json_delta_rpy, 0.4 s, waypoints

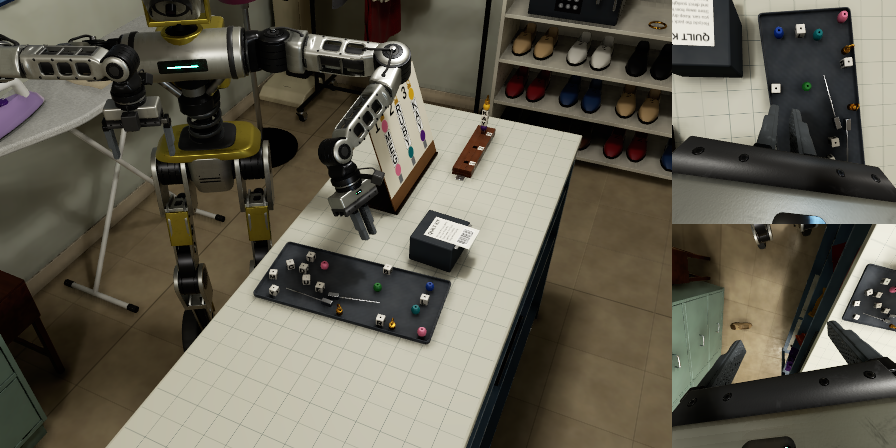R 357 -69 332, 0 0 -100, 0 100 0, 110. L 431 416 118, 30 31 -90, 71 -71 -1, 16. Base. Camera 1580 311 1113, -77 2 -64, 6 100 -4

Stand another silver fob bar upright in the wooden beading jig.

{"right": {"position": {"x": 0.0, "y": -0.1, "z": 0.0}}, "left": {"position": {"x": 98.8, "y": -114.3, "z": -64.7}, "rotation": {"roll": 16.6, "pitch": -16.6, "yaw": 11.9}}}
